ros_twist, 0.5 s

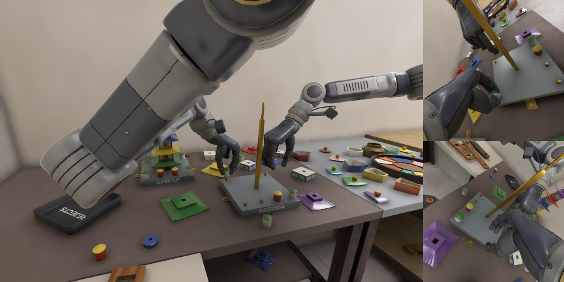R 383 -48 83, 0 0 -100, -6 100 0, 31, tips 15 24 125, 24 70 126, 6 70 125, -10 41 65, -22 40 59. L 426 107 60, 1 0 -100, -25 97 0, 11, tips 14 -33 124, 23 -58 126, 5 -60 125, -10 -43 56, -22 -41 51. Camera -125 319 334, 92 -27 -29, -28 -96 1

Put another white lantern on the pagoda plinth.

right_twist: {linear: {x: 0.222, y: -0.010, z: -0.015}, angular: {x: 0.00, y: 0.00, z: -0.62}}
right_gripper: {position: 0.031}
right_thumb: {thumb_x: 0.000, thumb_y: 0.000, thumb_z: 0.000}
right_index: {index_x: 0.000, index_y: 0.000, index_z: 0.000}
right_middle: {middle_x: 0.000, middle_y: 0.000, middle_z: 0.000}
right_ring: {ring_x: 0.000, ring_y: 0.000, ring_z: 0.002}
right_little: {little_x: -0.001, little_y: -0.002, little_z: 0.002}
left_twist: {linear: {x: 0.000, y: 0.000, z: 0.000}, angular: {x: 0.00, y: 0.00, z: 0.00}}
left_gripper: {position: 0.000}
left_thumb: {thumb_x: 0.000, thumb_y: 0.000, thumb_z: 0.000}
left_index: {index_x: 0.000, index_y: 0.000, index_z: 0.000}
left_middle: {middle_x: 0.000, middle_y: 0.000, middle_z: 0.000}
left_ring: {ring_x: 0.000, ring_y: 0.000, ring_z: 0.000}
left_little: {little_x: 0.000, little_y: 0.000, little_z: 0.000}
